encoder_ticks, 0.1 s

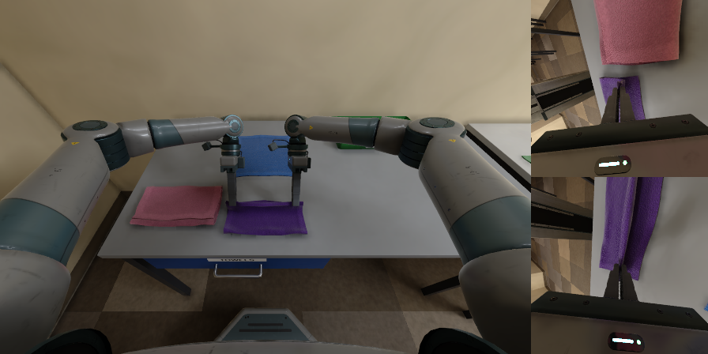R joints 81 22 -100 80 -65 96 -33, 516 -107 850, -60 0 -80, 80 0 -60, 4. L joints 80 23 -98 80 114 -97 -33, 517 115 850, -60 0 -80, 80 0 -60, 4. Torso joints 702. Base. Head 0 49. Camera 135 0 1424, 66 0 -75, 0 -100 0
2968,2299,916,2959,1306,3135,1676,4,2958,2311,932,2962,3342,947,1671,4,702,0,0,2048,2047,2602

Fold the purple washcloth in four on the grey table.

2943,2268,912,2867,1327,3175,1622,0,2935,2281,930,2877,3358,913,1623,0,702,0,0,2048,2047,2602
